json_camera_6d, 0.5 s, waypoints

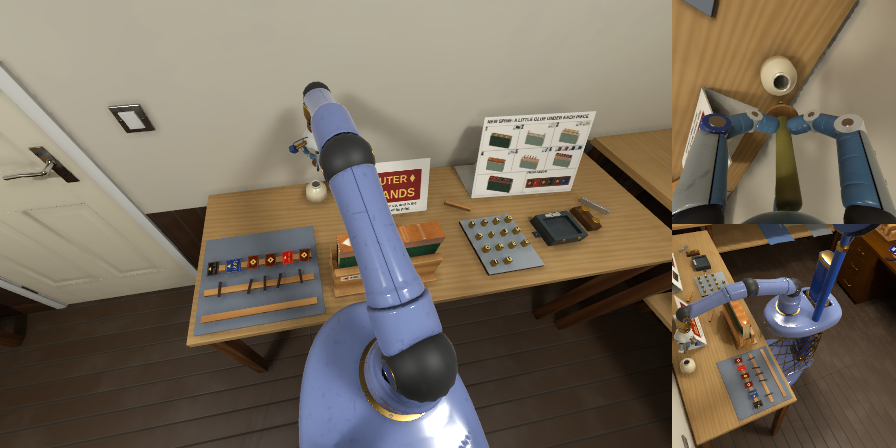R -64 -221 911, -6 43 90, -16 -89 42, 11, tips 0 -14 132, 11 6 132, -12 6 132. Base. Head -10 54. Camera 1596, 0 -59 -81
{"arm": {"position": [-0.064, -0.221, 0.911], "rotation": [-0.985, 0.122, -0.120, -0.162, -0.894, 0.418], "gripper": 0.011, "thumb": [0.000, -0.014, 0.132], "index": [0.011, 0.006, 0.132], "middle": [-0.012, 0.006, 0.132]}, "base": [0.000, 0.000, 0.000], "head": [-0.176, 0.941]}

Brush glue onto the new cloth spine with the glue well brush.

{"arm": {"position": [0.011, -0.215, 0.816], "rotation": [-0.985, 0.122, -0.119, -0.162, -0.891, 0.424], "gripper": 0.000, "thumb": [0.000, -0.001, 0.123], "index": [-0.005, -0.003, 0.119], "middle": [0.004, -0.003, 0.119]}, "base": [0.000, 0.000, 0.000], "head": [-0.175, 0.941]}
